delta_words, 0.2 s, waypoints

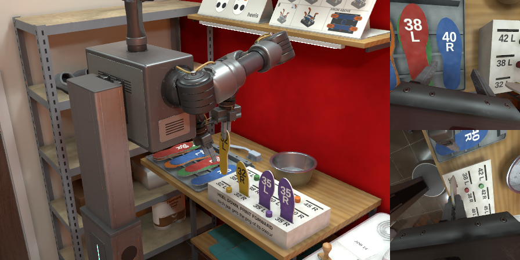R 98 695 1591, -4 100 0, 85 4 53, 4. L 38 862 1751, 31 95 1, 36 -11 -93, 81. Base. Camera 1722, -1 39 92, 100 4 0

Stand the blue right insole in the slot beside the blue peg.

R right 1 down 8 near 13 ccw 4 tipright 2 close 4 L down 16 near 4 tipnear 1 ccw 4 tipleft 9 B500500500
